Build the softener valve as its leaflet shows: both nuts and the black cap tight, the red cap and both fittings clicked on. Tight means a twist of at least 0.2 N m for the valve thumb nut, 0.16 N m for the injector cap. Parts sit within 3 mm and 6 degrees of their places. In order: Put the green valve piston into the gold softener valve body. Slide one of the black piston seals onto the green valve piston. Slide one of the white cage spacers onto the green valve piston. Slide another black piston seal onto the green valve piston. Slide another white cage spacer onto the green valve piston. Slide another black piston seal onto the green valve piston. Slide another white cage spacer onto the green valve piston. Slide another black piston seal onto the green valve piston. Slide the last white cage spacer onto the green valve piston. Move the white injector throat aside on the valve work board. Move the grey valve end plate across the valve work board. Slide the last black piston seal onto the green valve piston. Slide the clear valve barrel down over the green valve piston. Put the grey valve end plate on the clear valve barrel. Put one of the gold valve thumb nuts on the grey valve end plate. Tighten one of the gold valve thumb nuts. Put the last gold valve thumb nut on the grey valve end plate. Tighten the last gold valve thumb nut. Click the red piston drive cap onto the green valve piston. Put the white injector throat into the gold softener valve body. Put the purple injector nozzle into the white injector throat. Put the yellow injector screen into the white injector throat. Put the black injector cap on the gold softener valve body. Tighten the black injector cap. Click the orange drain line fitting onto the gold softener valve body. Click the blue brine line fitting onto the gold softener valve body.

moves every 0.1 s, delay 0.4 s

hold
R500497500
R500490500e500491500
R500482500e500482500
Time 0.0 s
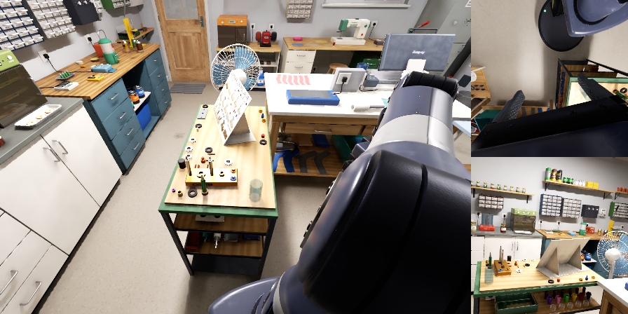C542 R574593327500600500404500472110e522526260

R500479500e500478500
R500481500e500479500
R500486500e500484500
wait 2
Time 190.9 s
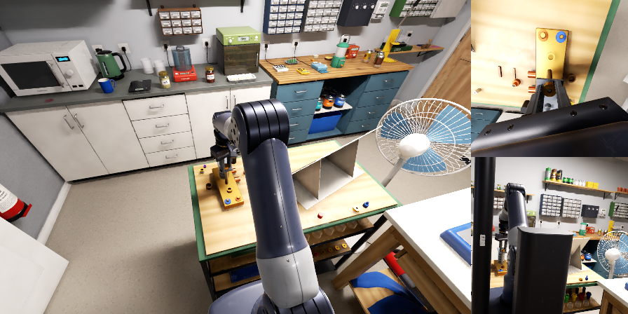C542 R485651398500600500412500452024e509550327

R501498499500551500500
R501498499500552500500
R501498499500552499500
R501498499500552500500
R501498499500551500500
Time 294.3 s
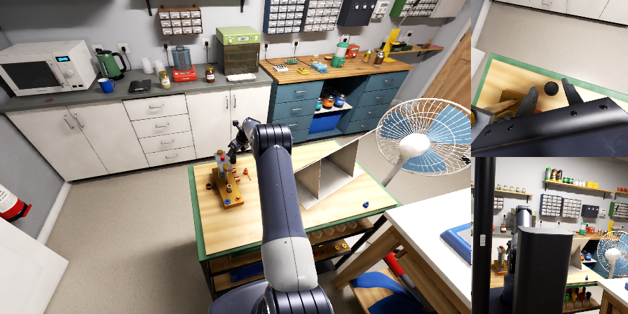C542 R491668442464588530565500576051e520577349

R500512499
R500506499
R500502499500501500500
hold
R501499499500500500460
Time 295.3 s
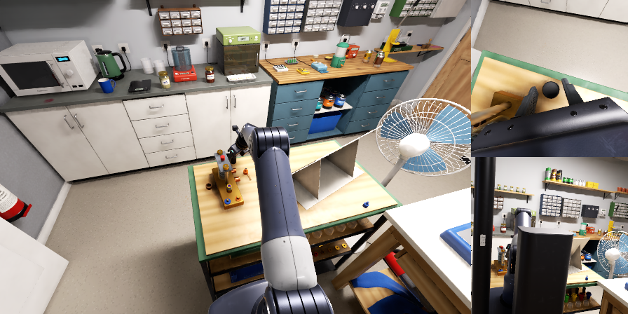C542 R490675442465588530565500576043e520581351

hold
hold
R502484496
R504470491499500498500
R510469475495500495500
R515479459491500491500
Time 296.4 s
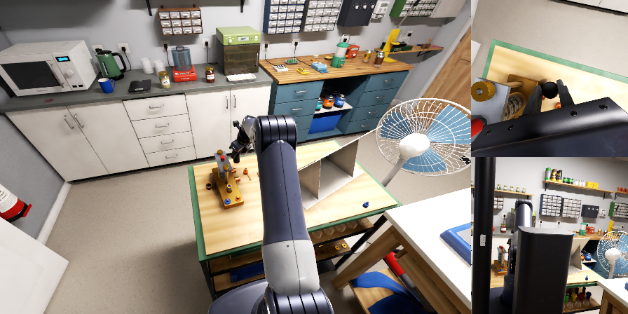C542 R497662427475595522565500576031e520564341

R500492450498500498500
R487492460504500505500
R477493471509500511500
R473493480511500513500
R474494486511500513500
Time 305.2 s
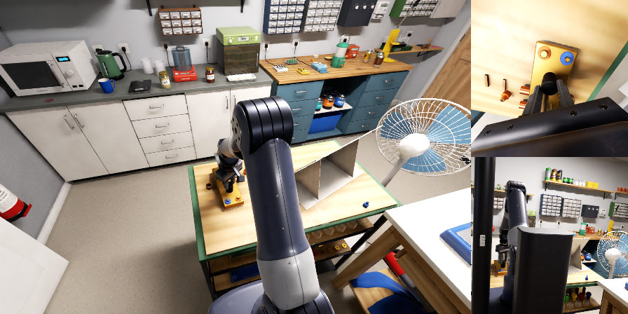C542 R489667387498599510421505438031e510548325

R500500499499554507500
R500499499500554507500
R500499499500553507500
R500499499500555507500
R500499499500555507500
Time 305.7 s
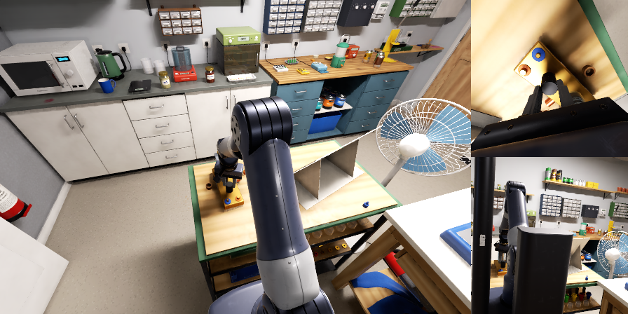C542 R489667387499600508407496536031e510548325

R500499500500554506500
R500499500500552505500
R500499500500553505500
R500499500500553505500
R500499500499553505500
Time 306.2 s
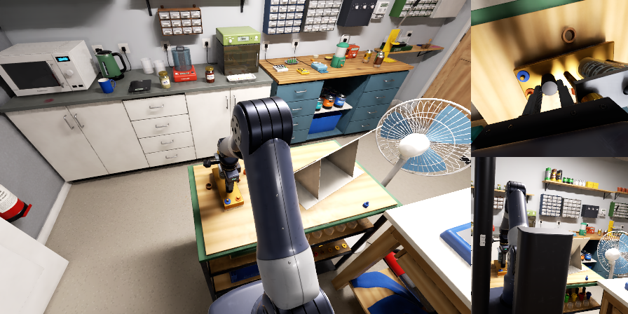C542 R489667387498600508483492598031e510548325

R500498500499541505500
R500499500499519503500
hold
hold
R500499500500500501514
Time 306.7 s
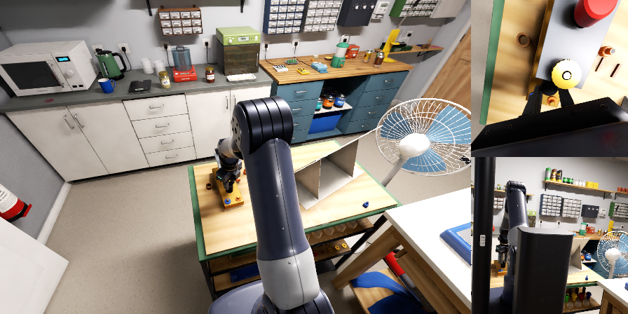C542 R489667387498600509574495567031e510548325

R500499500500500501507
hold
hold
R501499499500498500500
R501500499500492499500
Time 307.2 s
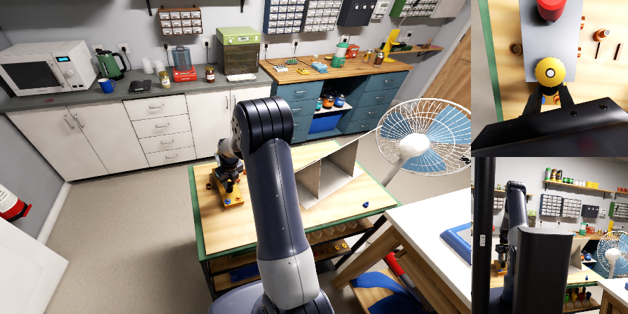C542 R489667387497600510580496559038e510548325

R501501499500483499500
R500501499501468498500
R500499499501454496500
R501499499502449495500
R501499499502448496500
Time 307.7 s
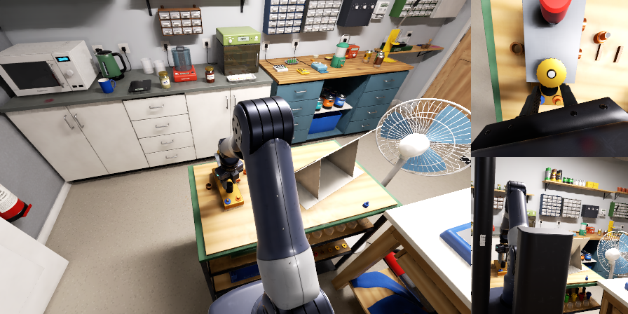C542 R489667387497600509575496567038e510548325

R501499499501448496500
R501499499501449495500
R501500499502447495500
R500500499502448496500
R500499500502448496500
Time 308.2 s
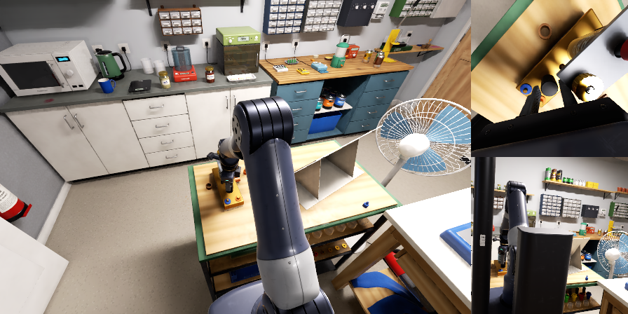C542 R489667387497600509496491599038e510548325

R501499500501449495500
R501499499501448495500
R500500499502448496500
R501499499502449496500
R501499499502447495500
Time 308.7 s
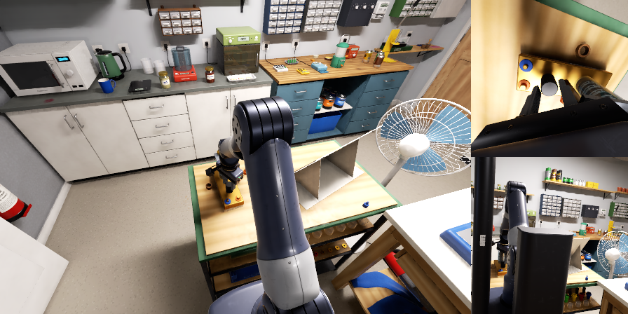C542 R489667387497600509414493550038e510548325

R501499499501447495500
R500500499501448495500
R501500500502449496500
R501499500502448496500
R501499499502449495500
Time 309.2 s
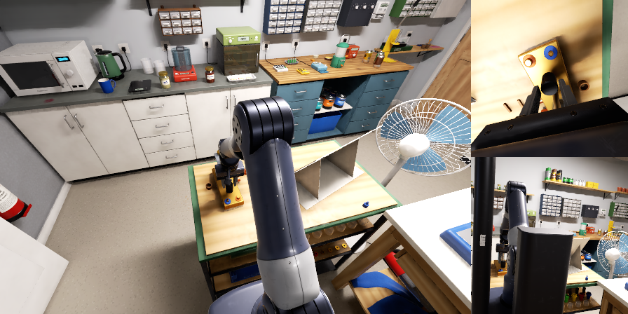C542 R489667387497600509411502454038e510548325

R500499499502449495500
R500499499501448495500
R501499500501448495500
R501500499502449496500
R501499499502451496500
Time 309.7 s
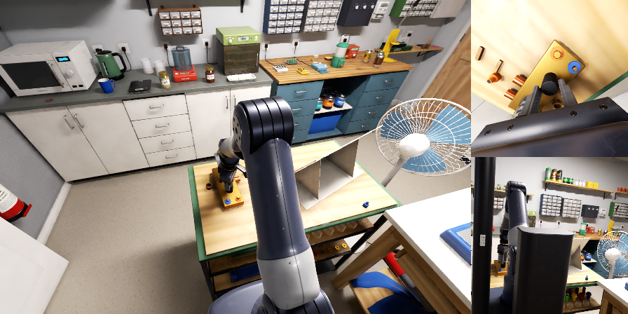C542 R489667387497600509491509401038e510548325

R501499499501470497500
R500499500500490499500
hold
R501500499500500501462
hold
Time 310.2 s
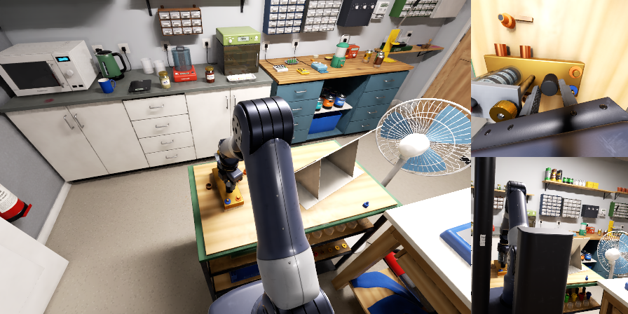C542 R489667387497600509574508434038e510548325

R501499499500501500500
hold
R500499500500504500500
R500499500500523502500
R500499500499543504500
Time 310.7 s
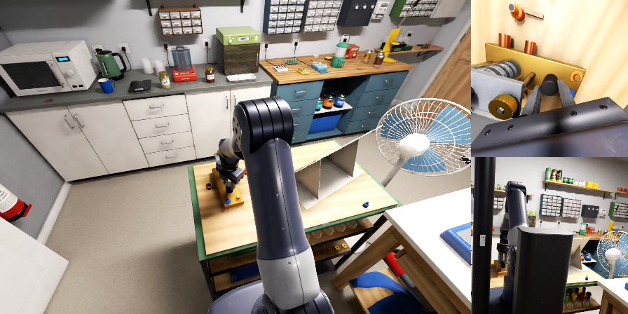C542 R489667387496600509577508436032e510548325

R500499500499552505500
R500499500499554506500
R500498500499554506500
R500498500499554505500
R500498500499554505500
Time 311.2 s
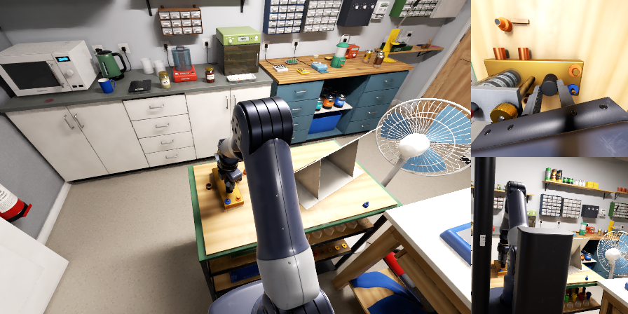C542 R489667387498600508542509410032e510548325

R500498500499554505500
R500498500499553506500
R500498500498554506500
R500498500498554506500
R500499500499553506500
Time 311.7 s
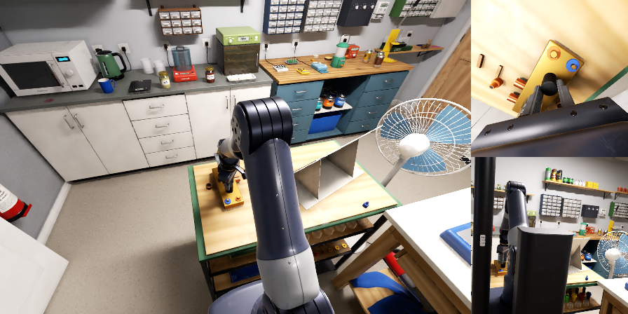C542 R489667387498600509444506418032e510548325

R500499500499554507500
R500499499499554507500
R500499499499554507500
R500499499499554507500
R500499500500554507500
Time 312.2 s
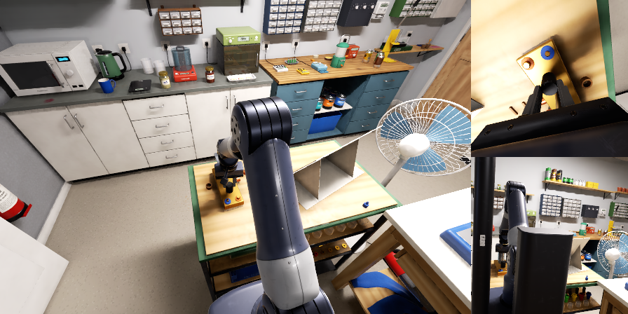C542 R489667387499600509400499505032e509548325

R500499500500554506500
R500499500501553506500
R500499500501553506500
R500499500500554505500
R500499500500554505500
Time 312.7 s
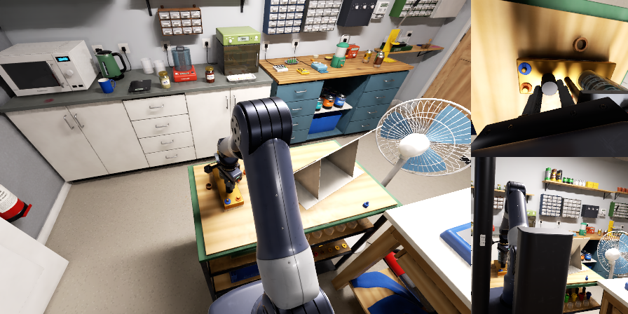C542 R489667387498600507454493589032e510549326

R500499500499554505500
R500499500498549505500
R500499500498531504500
R500499500499510502500
hold
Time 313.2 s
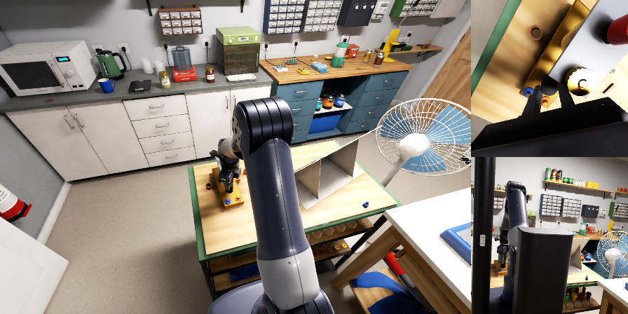C542 R489667387497600510552493585032e510548325

hold
R500499500500500501515
R500499500500500501506
hold
hold
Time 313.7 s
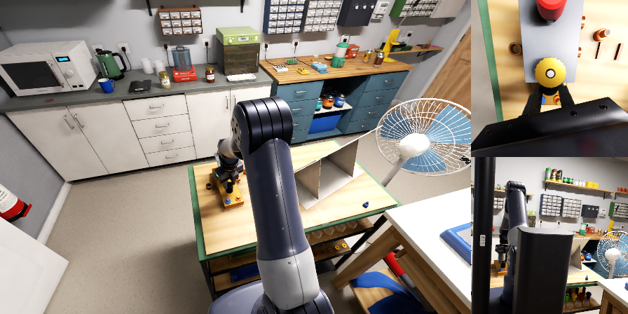C542 R489667387498600509580496560032e510548325

R501500499500498500500
R501500499500491500500
R501501499500482499500
R501500499501468497500
R500500499502455496500
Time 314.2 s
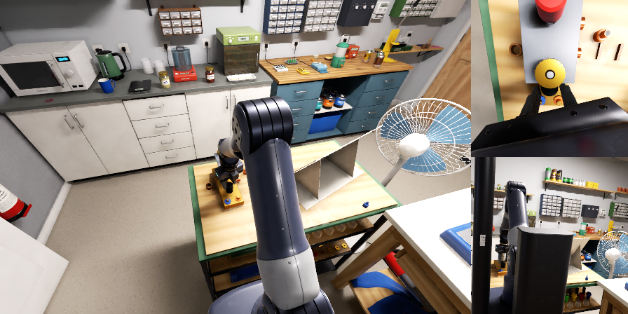C542 R489667387497600509580497560038e510548325

R500499499502449495500
R501499499501449495500
R501499499501447496500
R501500499501447496500
R501499499502447495500
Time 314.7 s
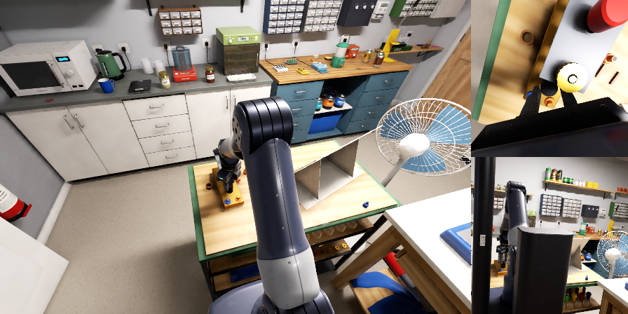C542 R489668387497600509535493593038e510548325

R500499499502447495500
R500499499502448496500
R501500500501448496500
R501499500501448495500
R501499499502449495500
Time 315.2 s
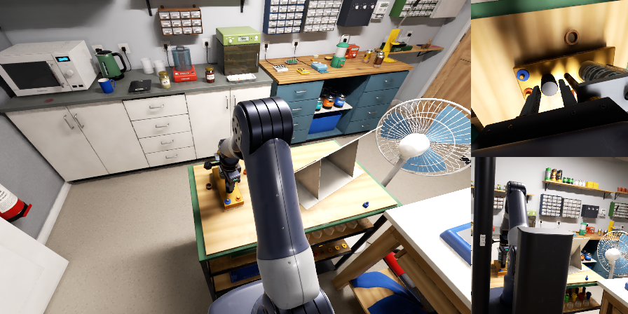C542 R489667387497600509440491579038e510548325

R500499499502448496500
R501500499501448496500
R501500499501448495500
R501499500502448495500
R500499500502447495500
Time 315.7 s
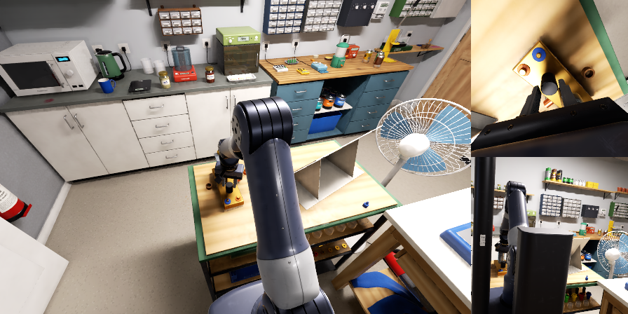C542 R489667387497600509400498492038e510548325

R500499499502448496500
R500499499501448496500
R501499499502448495500
R501500499502449495500
R501499499502448495500
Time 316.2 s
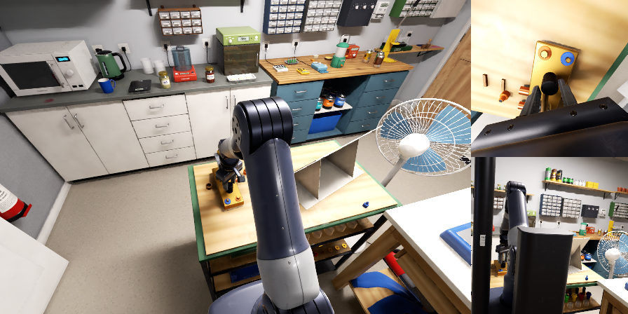C542 R489668387497600509452507412038e510548325

R501499500501448496500
R501499500501451496500
R501500499501470497500
R500499499501489499500
R500499499
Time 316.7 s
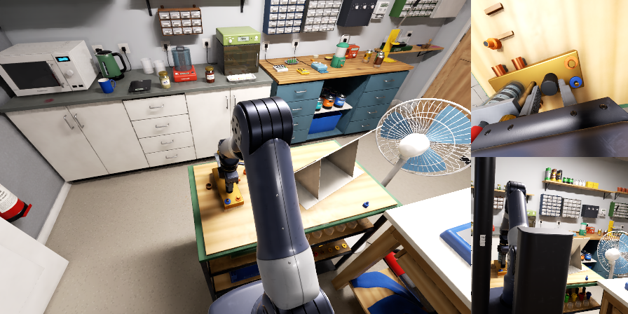C542 R489667387497600509548510413038e510548325

R501499499500501500462
hold
hold
hold
R500500500500503501500
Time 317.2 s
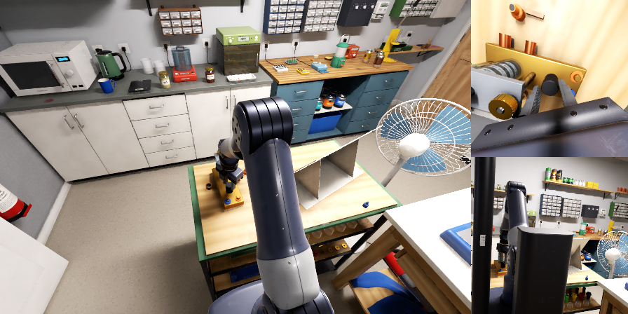C542 R489667387497600509577508436038e510548325

R500500500500522502500
R500500500499543504500
R500500500499552506500
R500499500499555506500
R500499500499554505500
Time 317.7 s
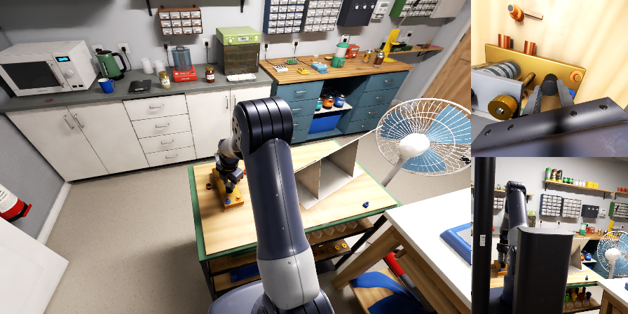C542 R489667387497600509572508431032e510548325

R500499500499554505500
R500499499499553505500
R500499499499554506500
R500499499498553506500
R500499499498555506500
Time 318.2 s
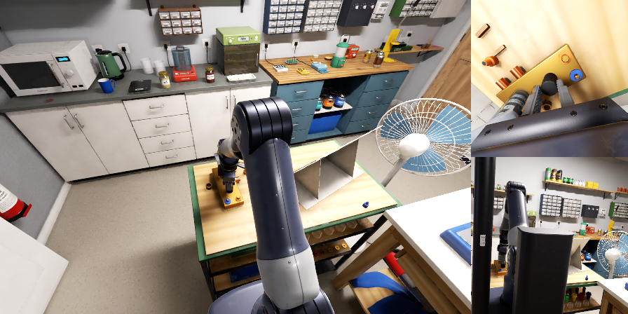C542 R489668387498600509482508402032e510548326

R500499499498555506500
R500499499498554507500
R500500499498554507500
R500500499499553507500
R500500499499554507500
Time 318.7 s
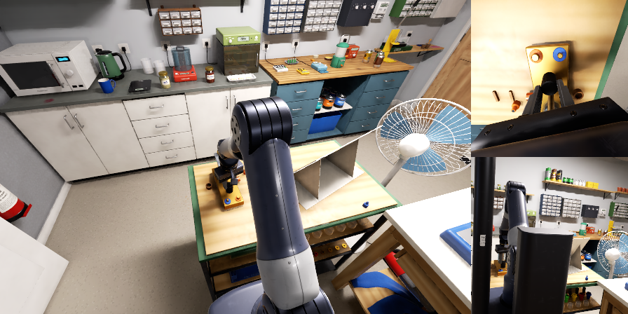C542 R489667387499600510406502465032e509548325

R500500500499553507500
R500499500500553506500
R500499500500553506500
R500499500501553506500
R500499500501554506500
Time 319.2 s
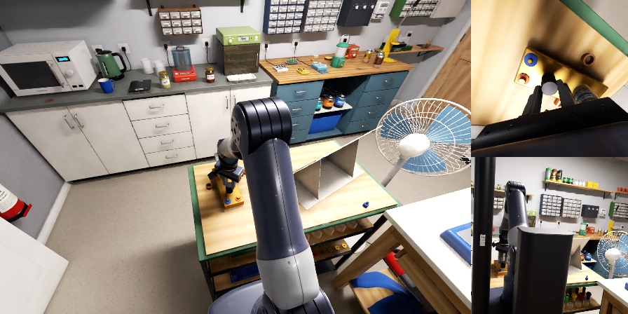C542 R489667387498600508422494563032e510549326

R500499500500554505500
R500499500499553505500
R500499499499553505500
R500499499499550505500
R500499499499531504500
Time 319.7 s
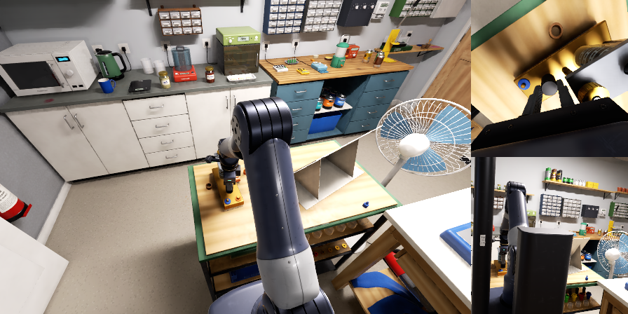C542 R489668387497600508514492599032e510549326

R500499499499511502500
hold
hold
R500499499499500501514
R500499499499500501506
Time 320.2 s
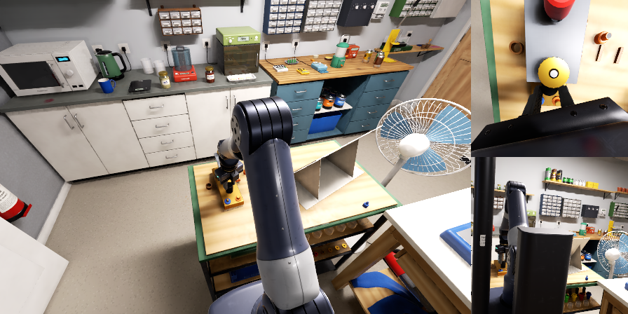C542 R489668387498599510580496560031e510548325

hold
hold
R501500500500499501500
R501500500500492500500
R501500499500483498500
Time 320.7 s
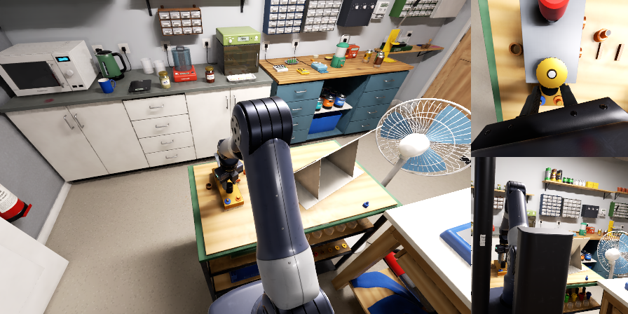C542 R489667387497600509580496560037e510548325

R500500499501468497500
R500500499502454496500
R501500499502448496500
R501499499501448496500
R501499499501449495500
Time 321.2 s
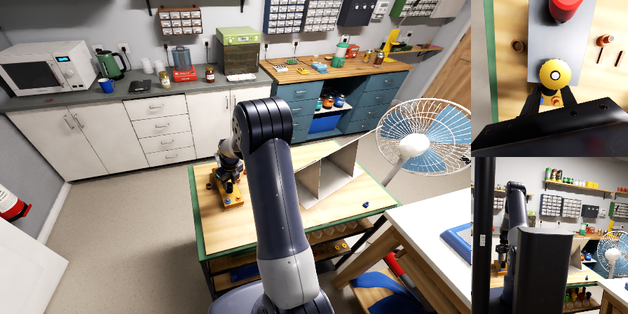C542 R489668387497600509567495574037e510549326

R501499500502448495500
R500499500502448496500
R501499499501449496500
R501500499501449495500
R501500499502448495500
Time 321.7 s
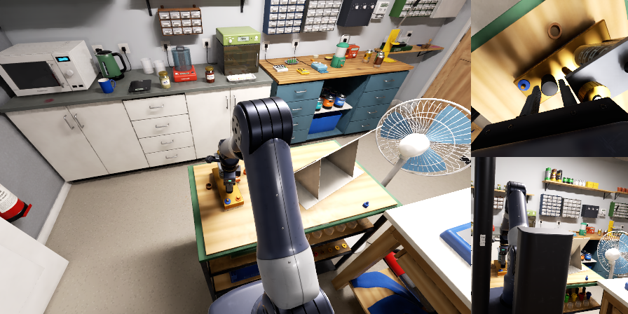C542 R489668387497600509475491596037e510549326

R500499499502447496500
R500499499501447496500
R501499500501449495500
R501499500502449495500
R501499499502447496500
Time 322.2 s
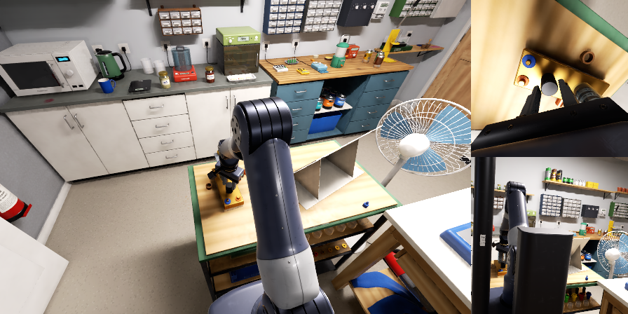C542 R489668387497600509405494531037e510548325

R501500499501448496500
R501500499501449495500
R500499499502448495500
R500499499502448496500
R501499499502448496500
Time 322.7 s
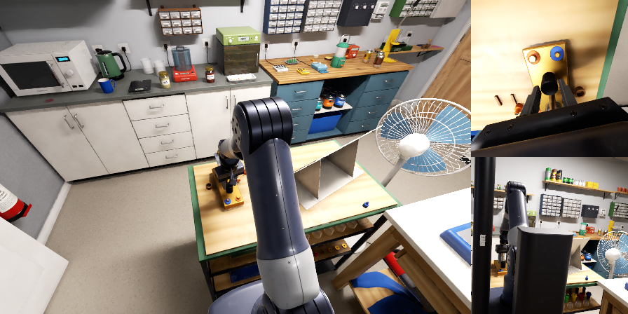C542 R489668387496600509422503437037e510549326

R501499500502449495500
R500499500502448495500
R500500499501448495500
R501500499501453496500
R501499499501471498500
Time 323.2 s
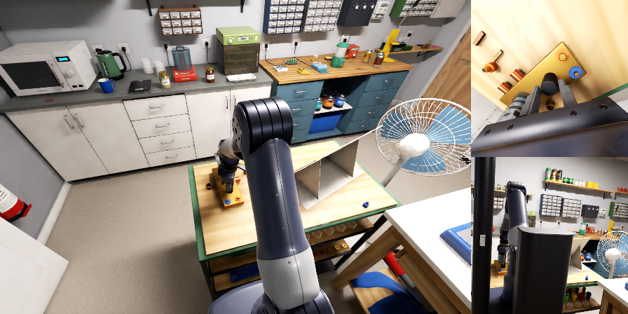C542 R489668387497600509510509401037e510548325

hold
hold
R501499500500500500462
hold
hold
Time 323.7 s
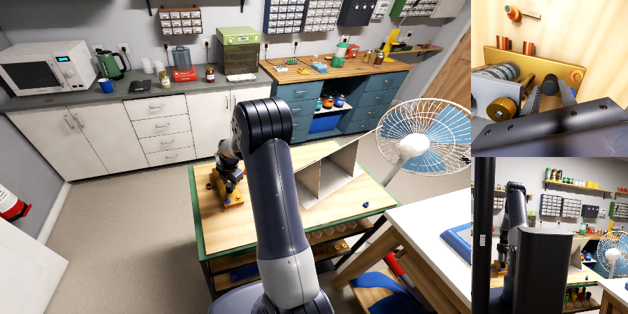C542 R489668387497600509576508436037e510548326

hold
R500500499500503500500
R500500499500522502500
R500500499499541504500
R500500500499549505500
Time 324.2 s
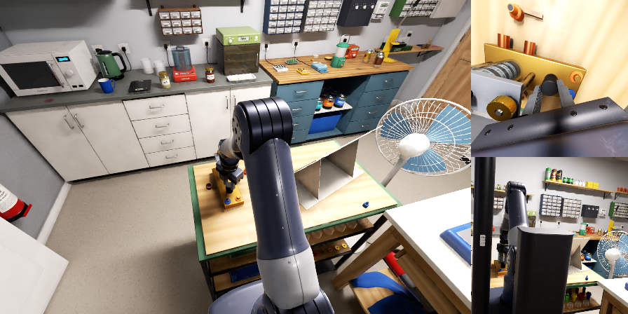C542 R489668387497600509576508436032e510549326

R500500500500551506500
R500499500500551505500
R500499500500552505500
R500499500500550505500
R500499500499551505500
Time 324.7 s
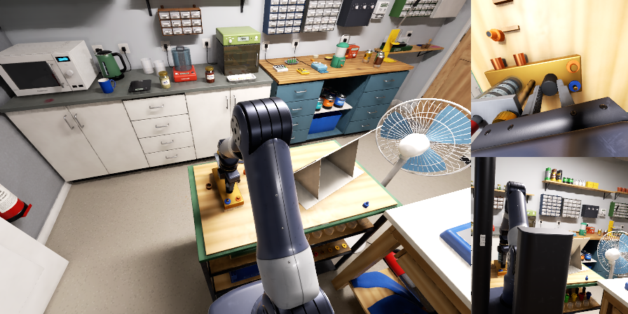C542 R489668387498600508525508404032e510549326

R500499500498551506500
R500499500498550506500
R500499500498552506500
R500499500498551506500
R500499500499551506500
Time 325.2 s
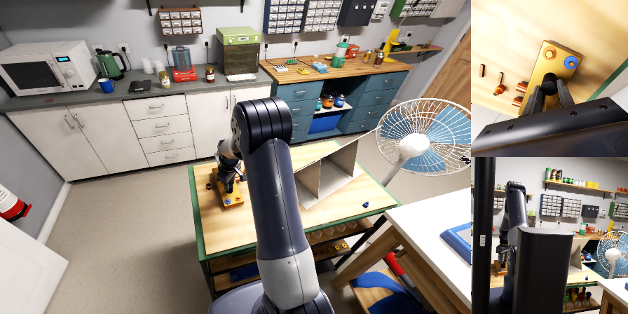C542 R489668387498600510433506426032e510548326

R500499500499552506500
R500500500499551507500
R500500500499551507500
R500499500500551506500
R500499500500551506500
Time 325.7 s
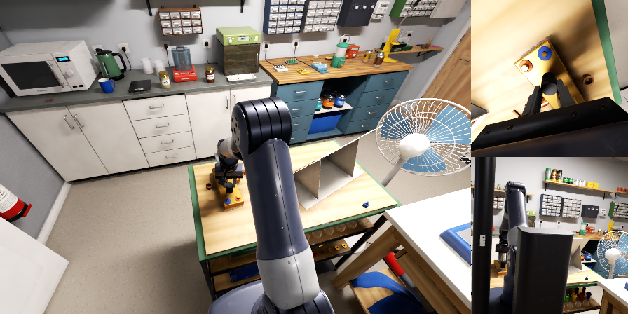C542 R489668387499600509401498513032e509549326

R500499500501550506500
R500499500501552506500
R500499500501551506500
R500499500501548505500
R501499500500530503500
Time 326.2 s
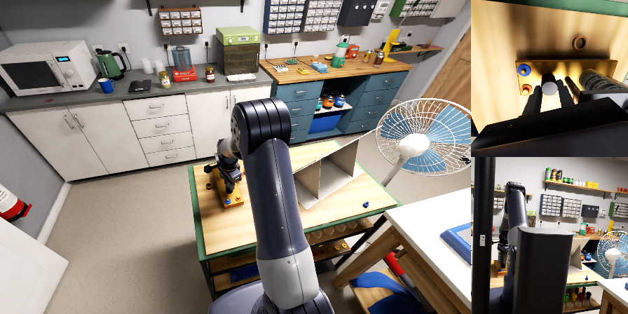C542 R489668387498600507457493590032e509549326

R501499500500512501500
hold
hold
R500499500501502500514
R500499500501502500506
